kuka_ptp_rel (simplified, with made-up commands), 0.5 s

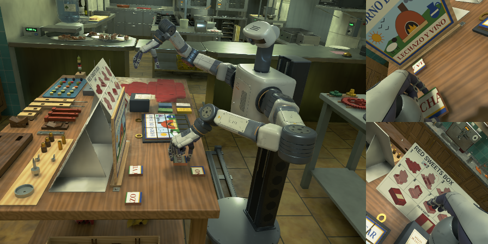R joints 97 62 -58 104 -102 98 -143, 534 -323 279, 0 0 -100, 100 0 0, 96, tips 15 -12 123, 21 106 124, 4 106 125, -13 107 122, -28 104 102. L joints 101 70 -103 133 58 -66 63, 471 236 56, 1 0 -100, -99 14 -1, 31, tips 15 -15 124, 15 -78 125, 7 -44 67, -10 -40 59, -21 -39 54. Torso joints 601. Base. Camera 718 1161 667, -24 -87 -43, -97 23 6

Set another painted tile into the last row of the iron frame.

R: PTP_REL {A1 -0.28, A2 0.27, A3 -0.03, A4 0.41, A5 -0.04, A6 -0.27, A7 0.16}
L: PTP_REL {A1 -1.53, A2 -20.37, A3 3.03, A4 6.28, A5 -5.31, A6 -14.52, A7 24.62}
L: GRIP(16.9)
L: SET_thumb({thumb_x 0.2, thumb_y -0.4, thumb_z -0.6})
L: SET_index({index_x -0.2, index_y 0.5, index_z -0.3})
L: SET_middle({middle_x 0.0, middle_y -0.5, middle_z -1.8})
L: SET_ring({ring_x -0.8, ring_y -1.5, ring_z -1.7})
L: SET_little({little_x -0.5, little_y -1.5, little_z -2.0})
SET_torso({t1 2.6})
